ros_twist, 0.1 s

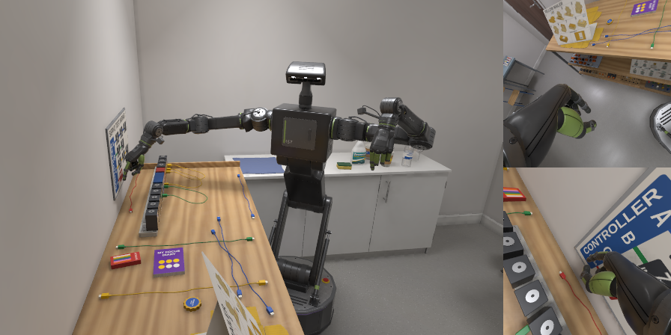R 503 -639 165, -2 -1 -100, 88 -48 -1, 0, tips 33 70 103, 26 110 122, 6 40 65, -10 37 59, -22 37 54. L 378 363 336, -24 -1 -97, -97 10 24, 7, tips 15 -31 125, 16 -62 126, 6 -44 74, -10 -40 65, -22 -39 59. Base. Camera 1723 399 781, -87 -34 -35, -38 93 3

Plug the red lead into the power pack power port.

right_twist: {linear: {x: 0.000, y: 0.000, z: 0.000}, angular: {x: 0.00, y: 0.00, z: 0.00}}
right_gripper: {position: 0.053}
right_thumb: {thumb_x: -0.041, thumb_y: -0.207, thumb_z: -0.007}
right_index: {index_x: -0.024, index_y: -0.008, index_z: 0.000}
right_middle: {middle_x: -0.001, middle_y: 0.006, middle_z: 0.017}
right_ring: {ring_x: 0.000, ring_y: 0.006, ring_z: 0.026}
right_little: {little_x: 0.000, little_y: 0.005, little_z: 0.010}
left_twist: {linear: {x: 0.000, y: 0.000, z: 0.000}, angular: {x: 0.00, y: 0.00, z: 0.00}}
left_gripper: {position: 0.007}
left_thumb: {thumb_x: 0.000, thumb_y: 0.000, thumb_z: 0.000}
left_index: {index_x: 0.000, index_y: 0.000, index_z: 0.000}
left_middle: {middle_x: 0.000, middle_y: 0.000, middle_z: 0.000}
left_ring: {ring_x: 0.000, ring_y: 0.000, ring_z: 0.000}
left_little: {little_x: 0.000, little_y: 0.000, little_z: 0.000}
cmd_vel: {linear: {x: 0.000, y: 0.000}, angular: {z: 0.00}}
